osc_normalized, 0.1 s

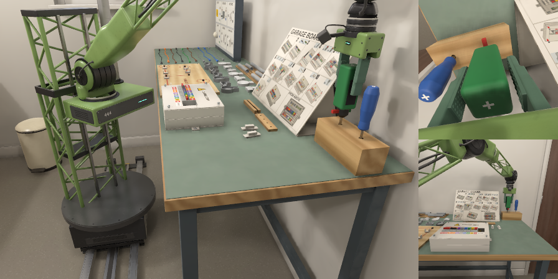R 1066 -14 165, 0 1 -100, -69 73 1, 55. Base. Camera 1152 -794 377, -48 76 -45, 84 54 0

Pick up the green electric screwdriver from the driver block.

[0.000, 0.000, 0.000, 0.000, 0.000, 0.000, 0.33, 0.000, 0.000, 0.000]
